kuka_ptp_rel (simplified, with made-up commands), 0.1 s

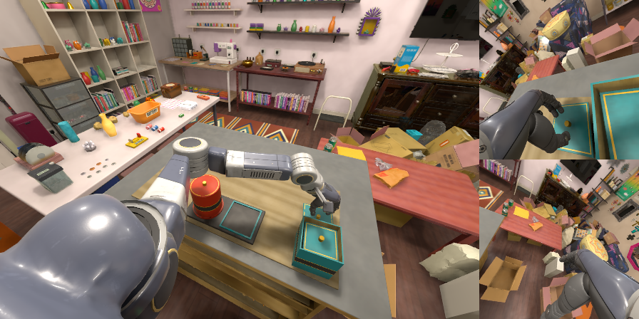R joints 50 97 -39 67 57 -105 17, 560 -404 382, 0 0 -100, 97 -25 -1, 96, tips 15 -12 123, 21 106 124, 4 106 125, -13 107 122, -28 104 102. L joints 30 80 -93 85 70 -50 17, 551 26 57, -1 1 -100, -73 68 1, 36, tips 15 -21 124, 24 -72 125, 6 -72 125, -10 -40 66, -21 -39 59. Torso joints 577. Base. Head 36 40. Camera 104 48 588, 62 45 -64, 58 -81 0

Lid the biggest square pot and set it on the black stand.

L: PTP_REL {A1 -0.09, A2 -0.73, A3 -0.39, A4 -0.29, A5 -0.69, A6 0.49, A7 0.02}
L: GRIP(30.3)
L: SET_thumb({thumb_x -0.1, thumb_y -5.0, thumb_z 0.0})
L: SET_index({index_x 0.0, index_y 5.1, index_z 0.0})
L: SET_middle({middle_x 0.0, middle_y 5.1, middle_z 0.0})
